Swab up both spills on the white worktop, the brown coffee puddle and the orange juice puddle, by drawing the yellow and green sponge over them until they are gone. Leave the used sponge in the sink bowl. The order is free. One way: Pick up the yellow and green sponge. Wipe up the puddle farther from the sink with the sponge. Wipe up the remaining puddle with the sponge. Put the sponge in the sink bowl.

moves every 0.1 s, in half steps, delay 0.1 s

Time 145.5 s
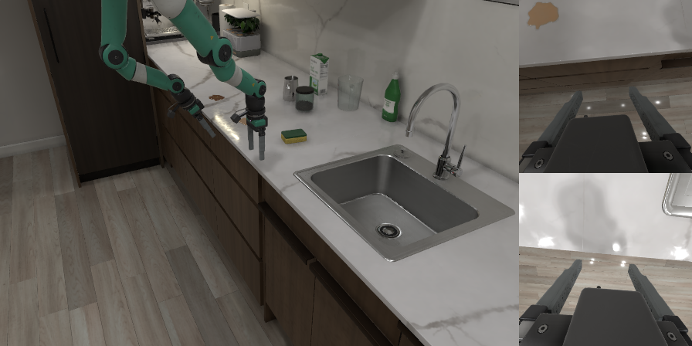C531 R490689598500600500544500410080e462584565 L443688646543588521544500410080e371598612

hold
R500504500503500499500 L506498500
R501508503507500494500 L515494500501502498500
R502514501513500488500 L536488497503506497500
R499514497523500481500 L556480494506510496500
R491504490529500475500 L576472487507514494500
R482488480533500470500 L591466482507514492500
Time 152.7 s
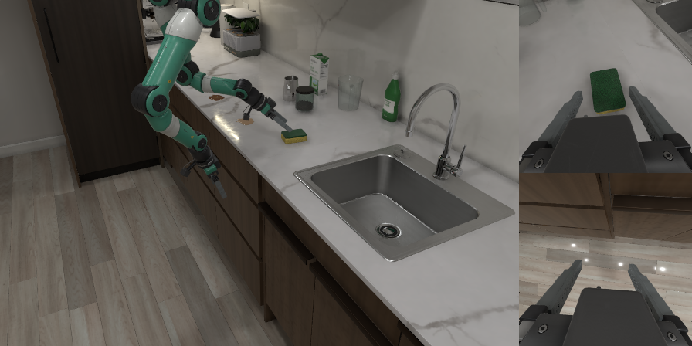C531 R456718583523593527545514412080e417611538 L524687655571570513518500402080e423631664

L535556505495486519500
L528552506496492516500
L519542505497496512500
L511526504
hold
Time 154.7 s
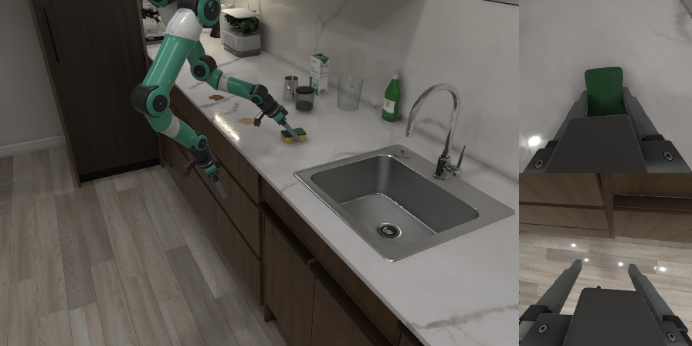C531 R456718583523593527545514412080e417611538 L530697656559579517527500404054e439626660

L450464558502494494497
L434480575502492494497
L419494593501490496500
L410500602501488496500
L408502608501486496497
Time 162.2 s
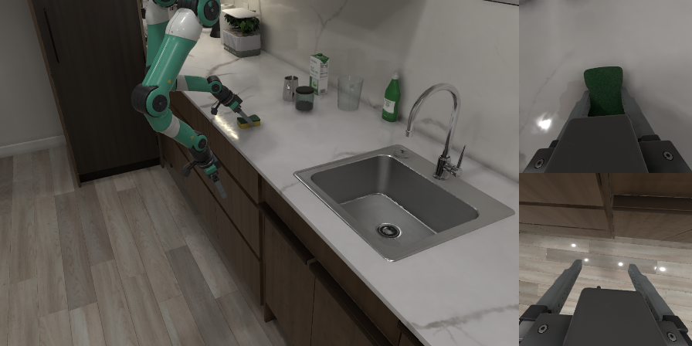C531 R456718583523593527545514412080e417611538 L483699695557578524538501408048e392631664

L463502582500478500500
L452504595500474500500
L449502596499472502500
L459502583501476503500
L478502560501484503500
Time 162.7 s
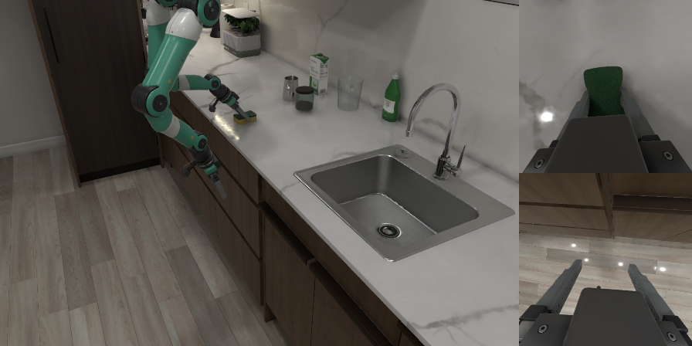C531 R456718583523593527545514412080e417611538 L477699709554578531550499413048e395631660

L501504526502494501500
L520502488500504500500
L535502456500514500500
L546502426500522500500
L553502409500526500500
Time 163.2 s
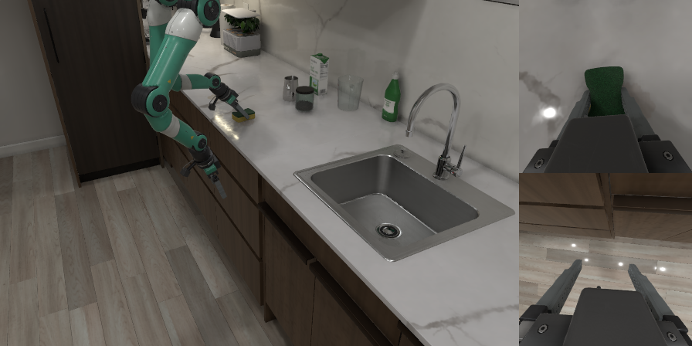C531 R456718583523593527545514412080e417611538 L477699714553578533553500415048e397632661

L553502403500526500500
L551494404500526500500
L548478409500526496500
L551464408500528494500
L560452401502530490500
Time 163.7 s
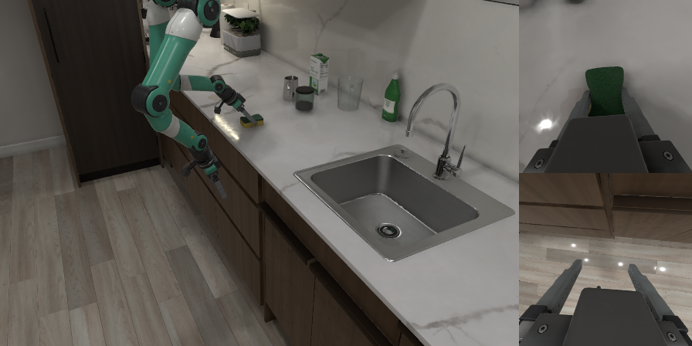C531 R456718583523593527545514412080e417611538 L487699695558578524537501407048e395632665

L569452394503534488500
L575458392501536487500
L568466404500534489500
L553476424499528491500
L535484449500520494500
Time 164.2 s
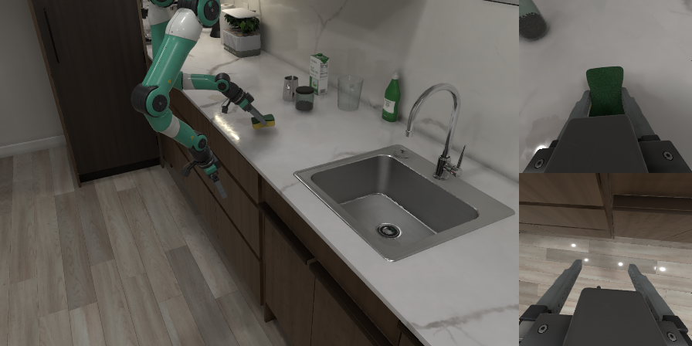C531 R456718583523593527545514412080e417611538 L500690675567573511516501401048e399632668

L517492472
hold
hold
hold
hold
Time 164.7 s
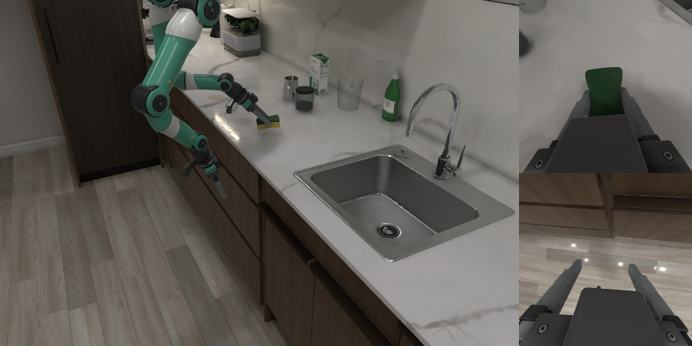C531 R456718583523593527545514412080e417611538 L504688669570572505507501400048e401633669

B500498500
B501492500
B502484500
B503476500
B504467500
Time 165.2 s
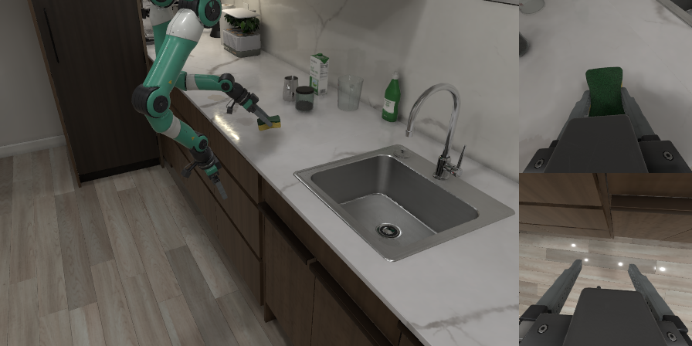C531 R457718581523593527545514412080e418611536 L506688667570572505507500400048e403633666

B505459500
B506452500
B506446500
B507440500
B508435500
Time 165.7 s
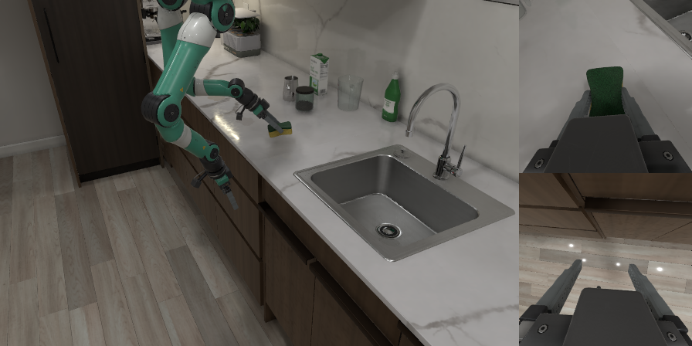C531 R469718563523593527545514412080e430611518 L517688649570572505507500400048e414633648

B509431500
B509428500
B509426500
B509424500
B509424500
